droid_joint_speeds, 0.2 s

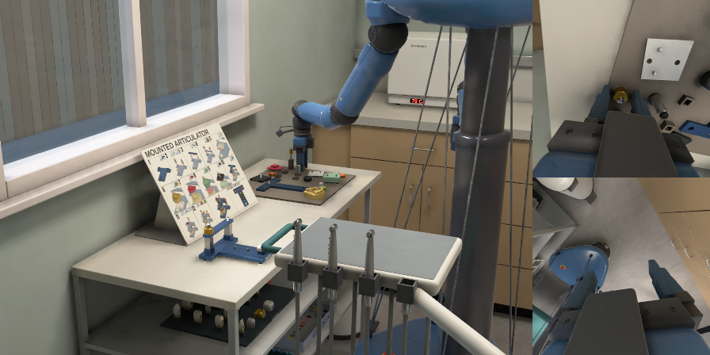R joints 45 -1 114 0 -114 -45, 319 -456 883, 0 0 -100, 0 -100 0, 94. L joints -11 35 53 0 -88 -131, 624 110 824, 0 0 -100, -61 79 0, 40. Torso joints 711. Base. Camera -1419 1698 1563, 79 -55 -29, -57 -82 -1

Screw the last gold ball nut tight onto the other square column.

[0.00, 0.00, -0.01, 0.00, 0.00, 0.00, 0.00, 0.00, 0.02, -0.05, 0.00, 0.02, 0.00, 1.00, 0.000, 0.000, 0.000, 0.00]
